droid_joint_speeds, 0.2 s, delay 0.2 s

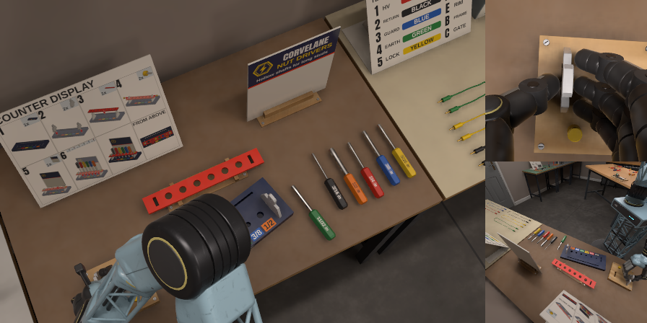R joints -31 48 38 132 55 -39 41, 356 507 862, 35 32 -88, 70 -72 1, 14, tips 0 -19 176, 30 17 178, 0 18 178, -30 20 177. Torso joints 559. Base. Camera 207 113 2275, 38 11 -92, 30 -95 1

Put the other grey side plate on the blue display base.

[0.03, -0.18, 0.04, 0.05, 0.15, 0.13, -0.09, 0.99, 0.000, -0.004, 0.000, 0.000, -0.012, 0.001, 0.000, -0.014, 0.000, 0.000, -0.007, 0.002, 0.000, 0.000, 0.000, 0.00]
